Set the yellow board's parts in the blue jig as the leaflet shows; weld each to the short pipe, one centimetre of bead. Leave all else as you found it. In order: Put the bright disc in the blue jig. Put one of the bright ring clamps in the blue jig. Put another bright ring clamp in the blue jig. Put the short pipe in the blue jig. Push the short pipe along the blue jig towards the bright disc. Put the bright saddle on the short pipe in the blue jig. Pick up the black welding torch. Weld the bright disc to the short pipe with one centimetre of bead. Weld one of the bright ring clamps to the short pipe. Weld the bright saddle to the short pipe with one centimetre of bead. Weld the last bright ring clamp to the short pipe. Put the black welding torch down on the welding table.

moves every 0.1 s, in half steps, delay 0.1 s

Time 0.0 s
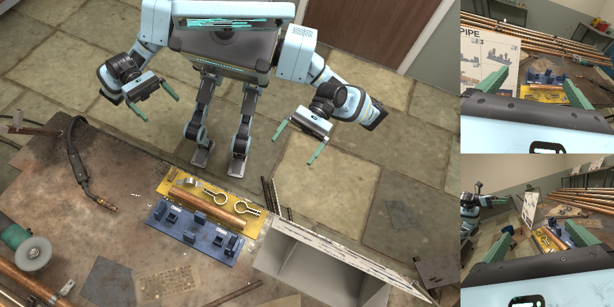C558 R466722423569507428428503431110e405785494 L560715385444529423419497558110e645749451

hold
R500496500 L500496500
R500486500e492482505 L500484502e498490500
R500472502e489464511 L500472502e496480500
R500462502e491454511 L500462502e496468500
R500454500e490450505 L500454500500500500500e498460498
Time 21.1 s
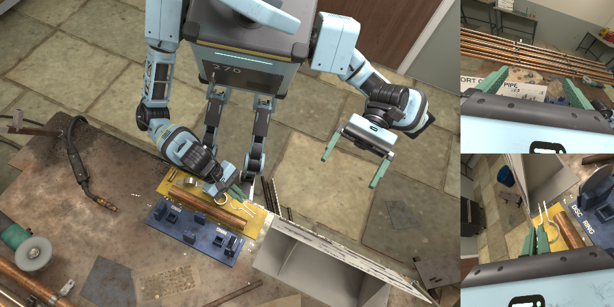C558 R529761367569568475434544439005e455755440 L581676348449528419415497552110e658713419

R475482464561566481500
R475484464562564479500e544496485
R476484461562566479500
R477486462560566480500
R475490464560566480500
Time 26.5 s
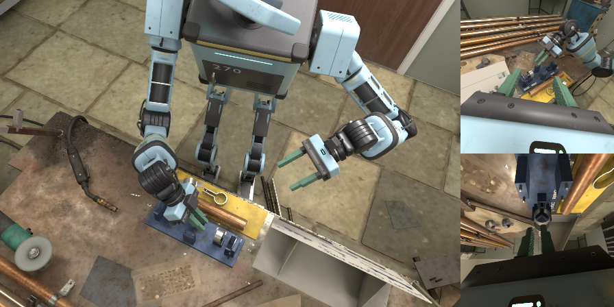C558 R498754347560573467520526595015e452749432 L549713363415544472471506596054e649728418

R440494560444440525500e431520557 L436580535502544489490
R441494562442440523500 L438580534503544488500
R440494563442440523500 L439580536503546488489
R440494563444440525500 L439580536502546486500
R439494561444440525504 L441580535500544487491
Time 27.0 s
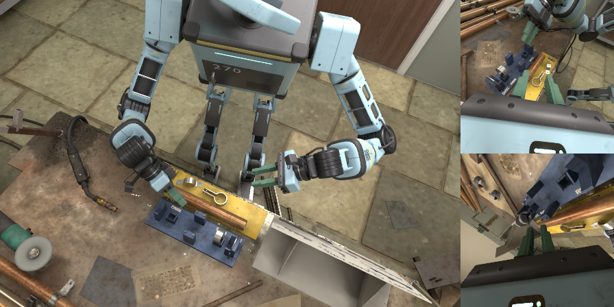C558 R483753362563569464466566567015e436753446 L533734372416553507511505599033e637735412

R440494560441440525500 L444578532502542489500
R440494563439442526507e442490576 L448576531502538489495
R440494563439446529500e447488580 L461572524501530492500
R440494563437446530506e450482583 L475570516501522494500
R441494562437446530500e457478585 L486566508501512494500
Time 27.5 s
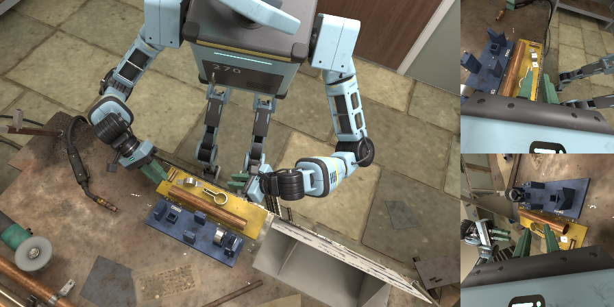C558 R466751380566564461429570494032e417750467 L519755380429560535545501589019e620741405

R440494560437446530507e464478585 L492560503500504497500
R441496562437448530500e473478583 L497550502500502500500
R441494562437448530505e483480580 L498536501
R448494557443452528500e493484568 L500520500
R456496548452460523500e500490553
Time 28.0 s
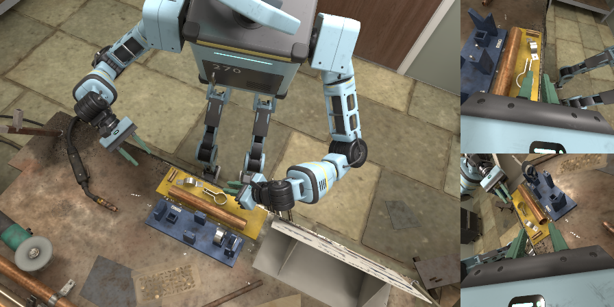C558 R450749397569559458435525428044e409744490 L518769381431561539549500587019e616745407

R468498534468470517500e502496533 L502504499
R480500520480482510500e503498518
R490502507491492504500
R498502501498496501503
R500500500
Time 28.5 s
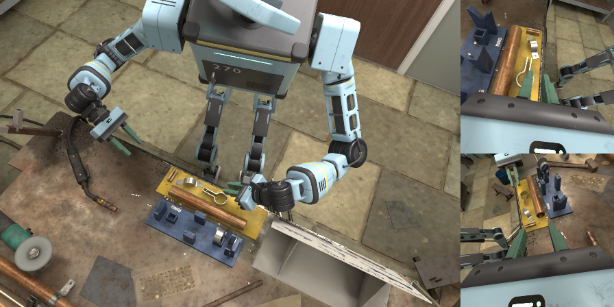C558 R444748404571557458449500414044e409743499 L518769381431561538549500587019e616745407

R500500500500500500500
hold
hold
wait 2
L493516500
L485532504500498500500
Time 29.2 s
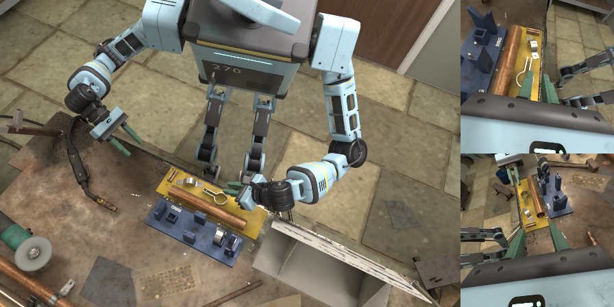C558 R444748404571557459450500414047e409743499 L518770381431561538549500587019e616745407

L482540506
L486542505
L492536503
L497528500499498498500
L500516500
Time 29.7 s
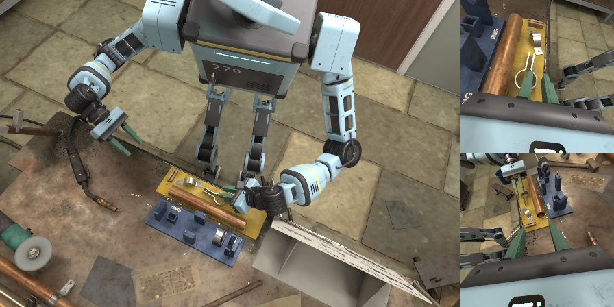C558 R444748404571557459450500414047e409743499 L514780382431561538548500588019e613748409

hold
L500500500
L500500500500500500481
hold
hold
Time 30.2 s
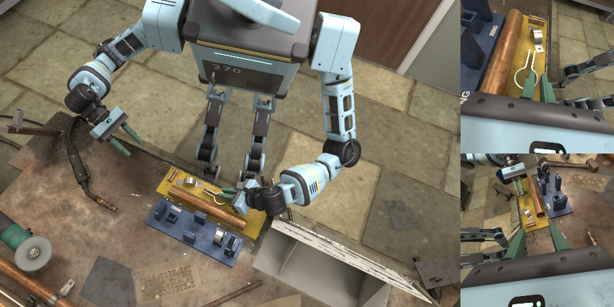C558 R444748404571557459450500414047e409743499 L514782382431562537548500588006e612749410

hold
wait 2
L499482498
L499460498
L499434498502498499500
L495420496509492496500
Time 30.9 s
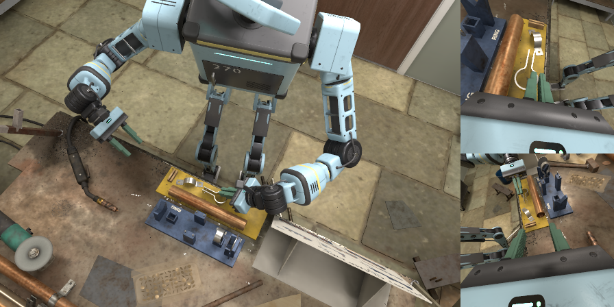C558 R444748404571557459450500414047e409743499 L514777382431562537547500588005e613747409

L484432489520478487500
L475454484533466480500
L468470477545452474500e463494480
L463480470553442467500
L460484470555440463500
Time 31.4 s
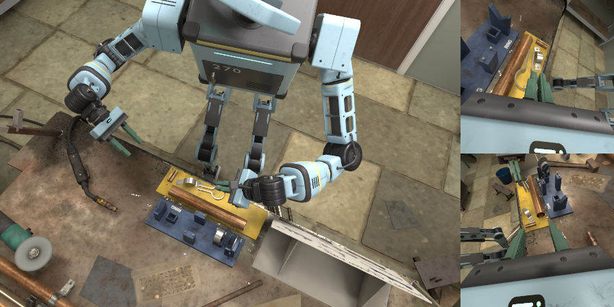C558 R444748404571557459450500414047e409743499 L509762378431564535521472594005e609743402

L460482470557438462500
L460482470558438464500
L461482472556438465500
L460484470555436463500
L460486470556436465500
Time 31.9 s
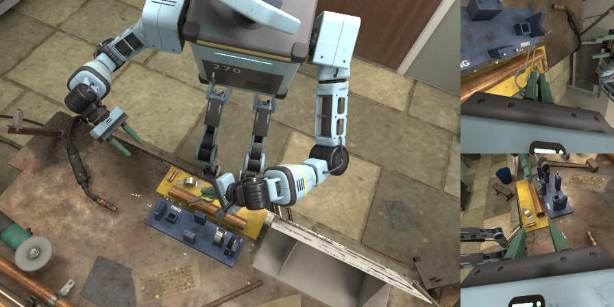C558 R444748404571557459450500414047e409743499 L497757369435569532450430551005e592737394

L458490471553434467500
L460494470552432469500
L460496470552430469500
L460496470552430469500e445482494
L460496470550430467500e441478495
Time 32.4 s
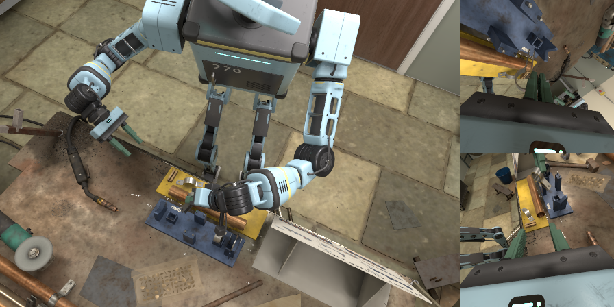C558 R444748404571557459450500414047e409743499 L487755362438573528422441480005e581733391

L460496470550430467500
L464498472547434469500
L466498475542440473500
L474506482533454480500
L483516488522470489500
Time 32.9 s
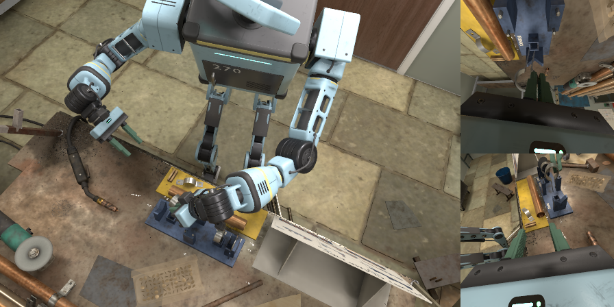C558 R444748404571557459450500414047e409743499 L476754354443578526445487418005e565724389

L492524493511484494500
L498526497503494498500
L499518498502498499500
L500508500
hold
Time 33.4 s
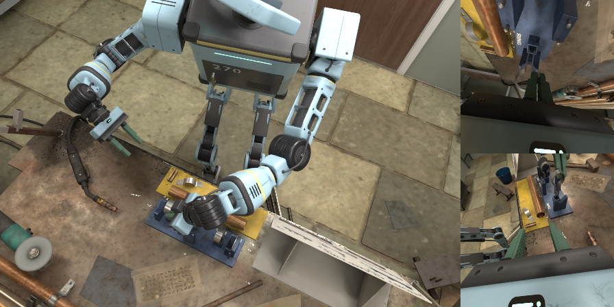C558 R444748404571557459450500414047e409743499 L474760352444579526458500409005e561723390

hold
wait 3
L500502500
L500506503498498501500
L498510504497498502500
L500510503497498502500
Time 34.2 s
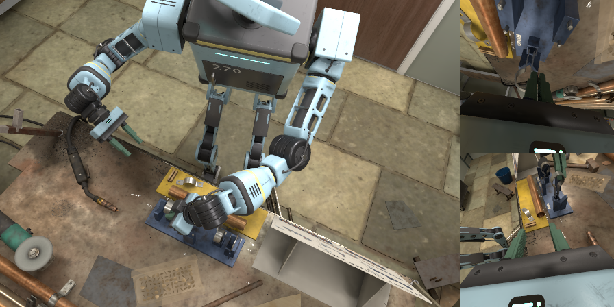C558 R444748404571557459450500414047e409743499 L474762353443579525458499409005e562725391

L500510500
L500510500
L500512500
L500512500
L500512500
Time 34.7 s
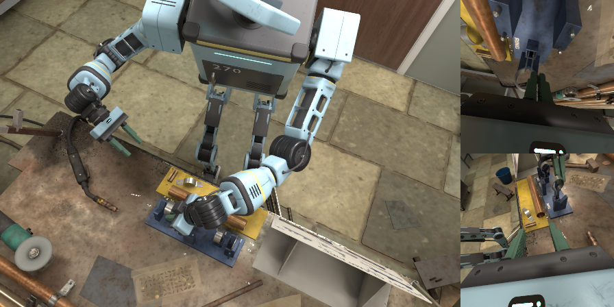C558 R444748404571557459450500414047e409743499 L474764353443578524459498409005e562726391

L500510500
L500510500
L500510500
L500510500
L500510500
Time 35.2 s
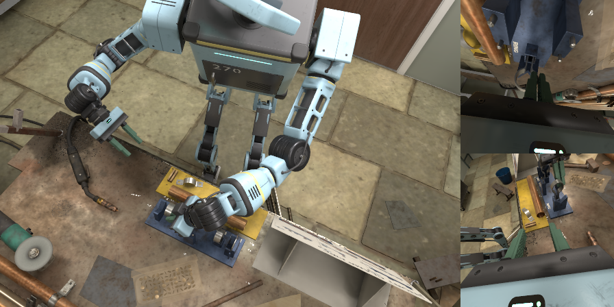C558 R444748404571557459450500414047e409743499 L474767353443578524459498409005e562726392

L500512500
L500512500
L500508500
hold
hold
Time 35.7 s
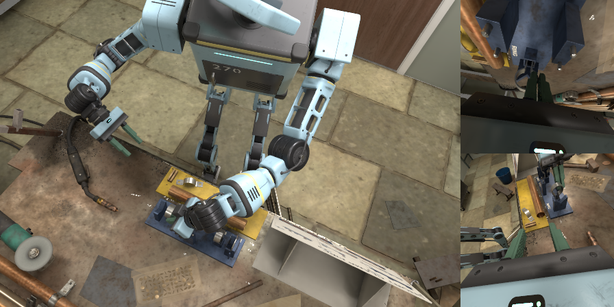C558 R444748404571557459450500414047e409743499 L474770353443578524459498409005e561727393

R516502491 L500502500500500500510
R534506479499498498500 L501500502
R558512464499496498500 L508490497
R577516452499494498500 L515474494
R586518445498494497500e529532433 L517454492
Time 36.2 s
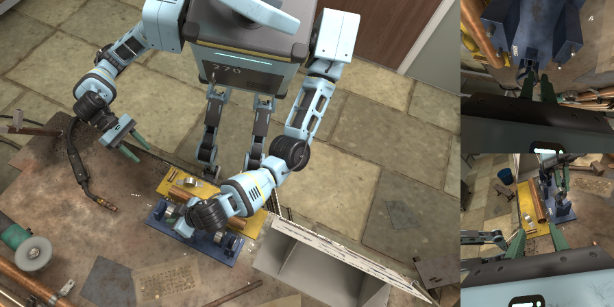C558 R453750398572556460452500412047e410745494 L475768352443578524459498409015e562727392

R588518444498494497500e538536431 L515438496
R586520448499494496500e541532434 L519430506490510503500
R577524452500496497500e541526442 L532434516476522508500
R562530463499496498500 L548438527464536515500
R545538473 L562444536454546519500
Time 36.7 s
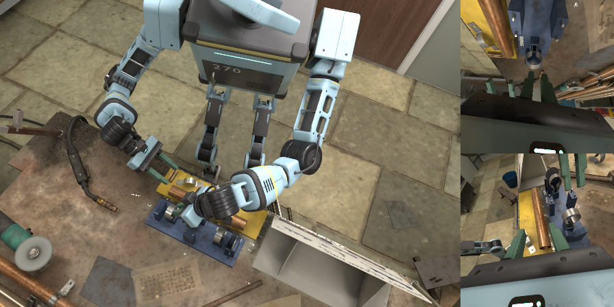C558 R476756384576553464457501410047e419753476 L482751354442579520449484415015e570727389

R528546484 L567444542448550521500e586528505
R516552491 L568440544447554523500e584522509
R506548495500500500500 L570440543445556524500
R503538498 L571442541444554522503
R503524500 L576446538444552519500
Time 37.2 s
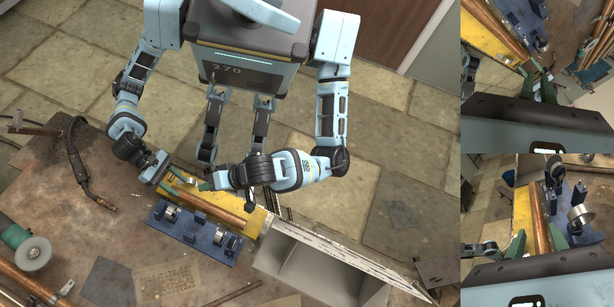C558 R481769380577553464458500409047e426757473 L501735365433574511427439468015e594732390

R500510500 L578448534445552517503
L582454526445550517500
L587460519444546515506
R500500500 L594466515443544511500
L596470511442542509506
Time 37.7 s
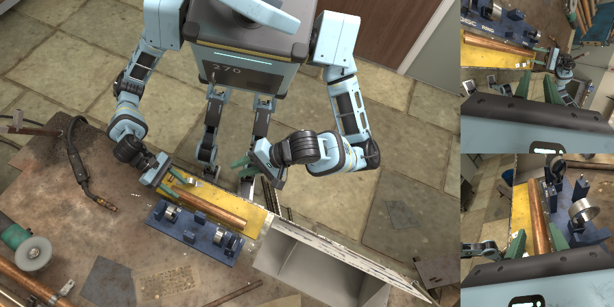C558 R481771380577553464457500409047e426757474 L524722373427568504438431538027e619730395

L598474507442540509500
L598474504443540508506e589486561
L598474504443540508500e583486567
L598476504442538509505e581484577
L596476505443536508500e569486578
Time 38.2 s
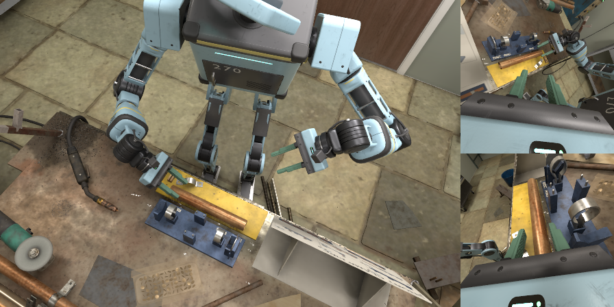C558 R481771380577553464457500410047e426757474 L554714375421561495470469590044e648725415

L588476504448534507500e549494571
L567482502461526504500
L543490500475516504500
L522496499490508503500
L506500498498502501503
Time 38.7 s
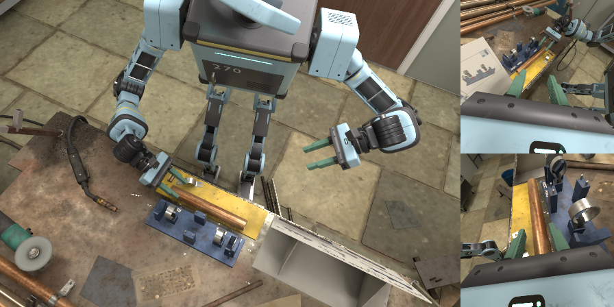C558 R481771380577553464457500410047e426757474 L569709377417556492491500600044e656725427

L499500498500500500500
hold
hold
hold
R506516498
R512532493
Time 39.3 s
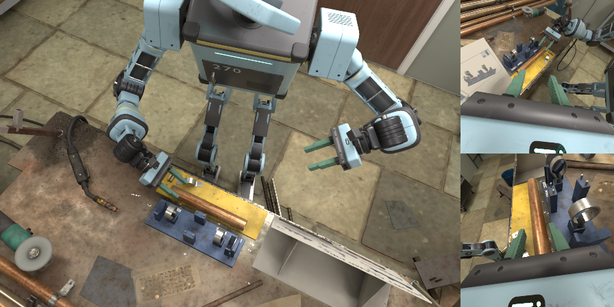C558 R481771380577553464457500410047e426757474 L570709376417556493491500600047e656725427

R517542492
R515542494
R508536497
R502528499
R500516500
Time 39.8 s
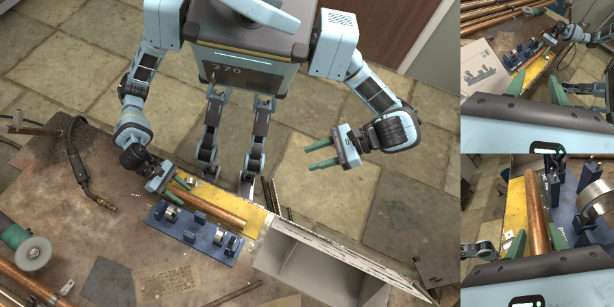C558 R485781378577553464457500410047e430759474 L570709376417556493491500600047e656725427

hold
hold
R500500500500500500460
R500500500500500500460
R500500500500500500460
R500500500500500500463
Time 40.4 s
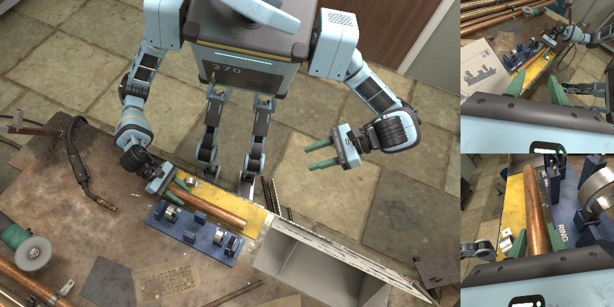C558 R485783378577553464457500410037e431759474 L570709376417556492491500600047e656725427

hold
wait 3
R497484502e501500502
R491468504
R484452505498500497500
R474444509
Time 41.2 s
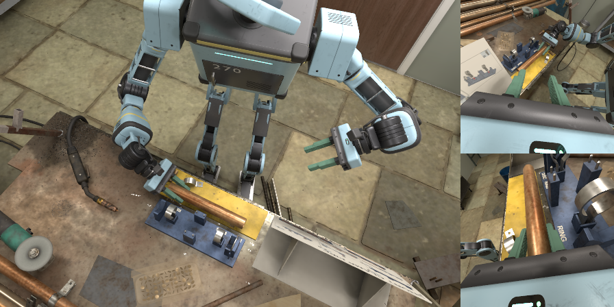C558 R483779379576554464457500409037e430759474 L570709376417556493491500600047e656725427

R465448514
R456456515
R442468519
R427480523e469482528
R416486525
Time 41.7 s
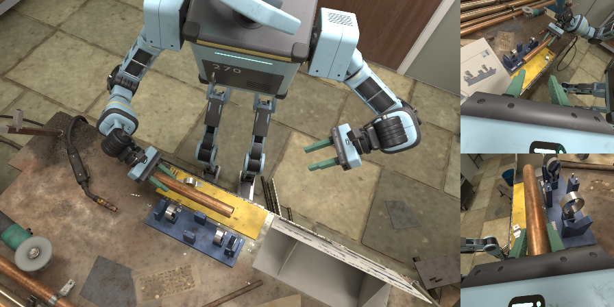C558 R470768383577553464458500409037e421754477 L570709376417556493491500600047e656725427

R412488526
R412488526
R412490526
R412490526e475480524
R414490525
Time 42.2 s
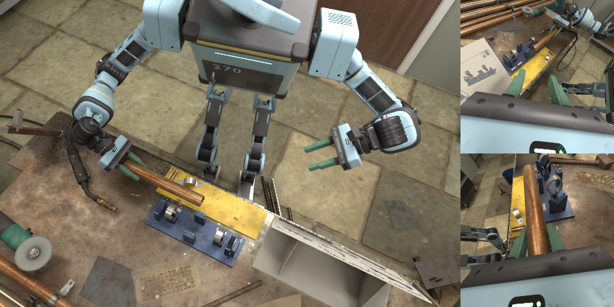C558 R446765391577553464458500409037e412747486 L570709376417556493491500600047e656725427

R417490520
R421492512
R434496495
R446498475
R461504464
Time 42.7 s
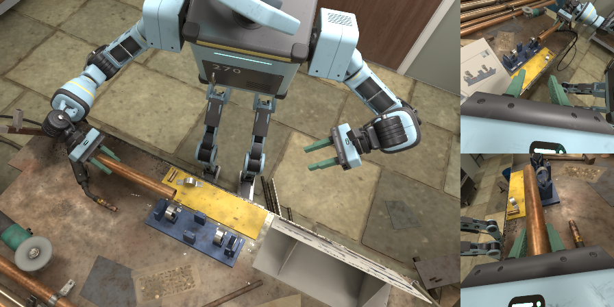C558 R425763393577553464458500409037e405741487 L569709376417556492491500600047e656725427

R472508463
R484514469
R494520479
R503522490
R505518496
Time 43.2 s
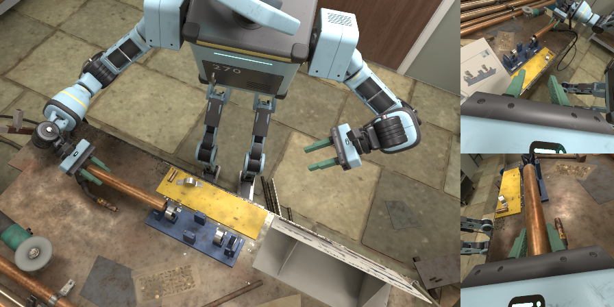C558 R420767385577553464457500409037e405740477 L570709376417556493491500600047e656725427

R503512498
R502504499498500497500
R502500499
hold
hold
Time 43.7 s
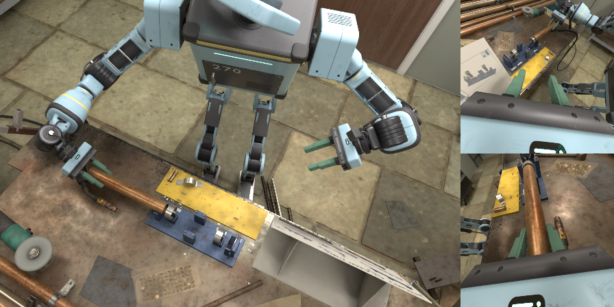C558 R420770385577552464457500410037e406742477 L570709376417556493491500600047e656725427

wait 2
R502498499
R506500498
R510502497
R510502497
R509498496
R511498494
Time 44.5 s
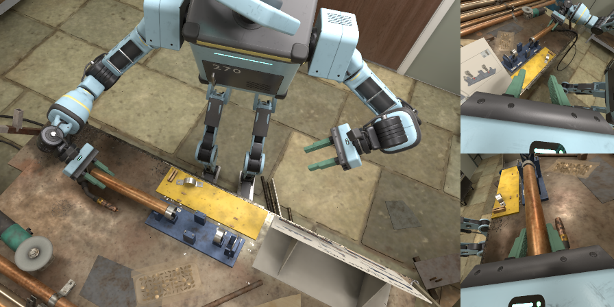C558 R422770384577552464457500410037e406742476 L570709376417556493491500600047e656725427

R511498494
R508498497
hold
hold
R502498499
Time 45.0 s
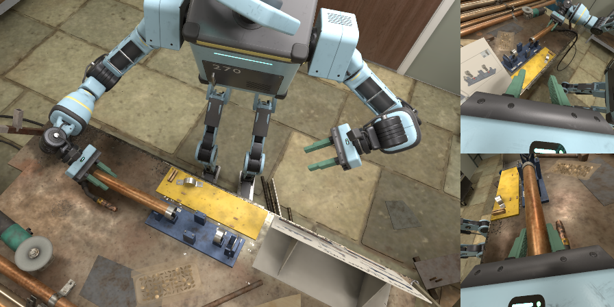C558 R424770383577552464457500410037e407743476 L570709376417556493491500600047e656725427

R512498493
R528498487
R541498482e518514487
R546498478e521516484
R550498477500500497500e518514484
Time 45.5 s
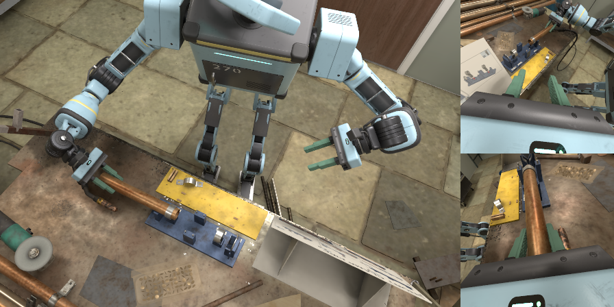C558 R432770379577553464457500409037e410745473 L570709376417556492491500600047e656725427

R550500477e517512482
R551498474e518512481
R552498476e520512480
R550498477e520514480
R549498475e520512480
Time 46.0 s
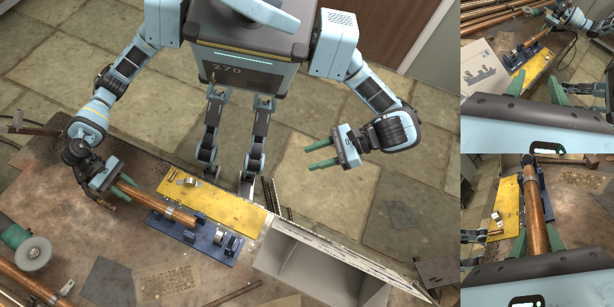C558 R445770373577552464457500409037e414748469 L570709376417556493491500600047e656725427

R552498476e520510477
R548498477e522510479
R538500481
R529500486
R517500492
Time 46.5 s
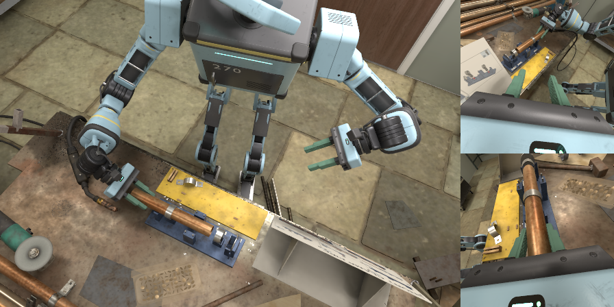C558 R458770367577552464458500409037e420751463 L570709376417556493491500600047e656725427

R508500497
hold
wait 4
R503500498
R508500497
R509498496
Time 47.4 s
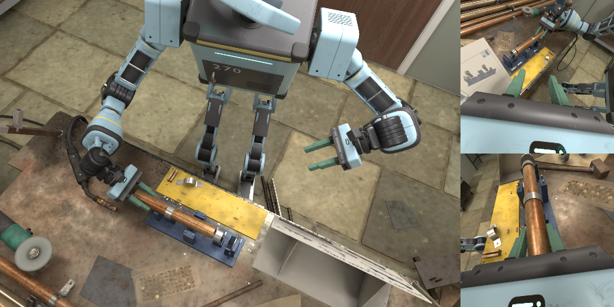C558 R459770366577552464458500409037e420751463 L570709376417556493491500600047e656725427

R511498494
R512498493
R512498493
R509498496
hold
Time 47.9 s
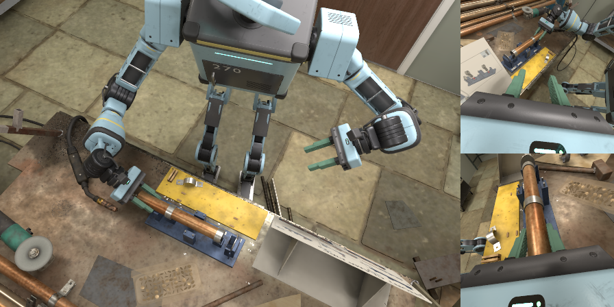C558 R462770365577552464458501409037e421751461 L570709376417556493491500600047e656725427

hold
hold
R500500500498500501510
R500500500498500501508
hold
hold
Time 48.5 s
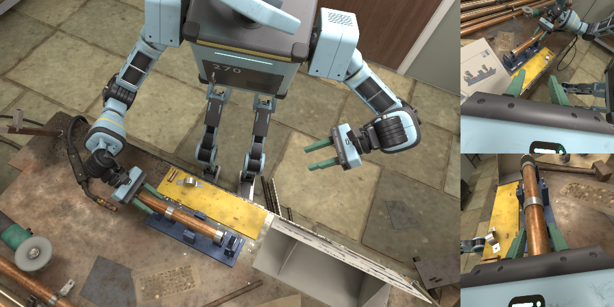C558 R463770365577553464458499409045e421751461 L570709376417556492491500600047e656725427

R492500503
R478500511
R460500520
R440500527
R434500529
